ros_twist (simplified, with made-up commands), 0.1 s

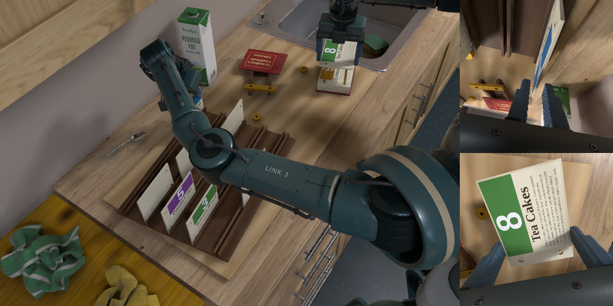R 595 -64 110, 0 0 -100, -68 -74 0, 89. L 662 335 119, 29 -38 -88, 80 61 0, 18. Base. Camera -187 559 878, 61 -22 -76, -43 -90 -8

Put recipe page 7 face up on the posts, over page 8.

right_twist: {linear: {x: 0.003, y: 0.004, z: -0.030}, angular: {x: 0.00, y: 0.00, z: 0.00}}
right_gripper: {position: 0.083}
left_twist: {linear: {x: 0.002, y: 0.002, z: -0.050}, angular: {x: 0.00, y: 0.00, z: 0.00}}
left_gripper: {position: 0.018}
cmd_vel: {linear: {x: 0.000, y: 0.000}, angular: {z: 0.00}}
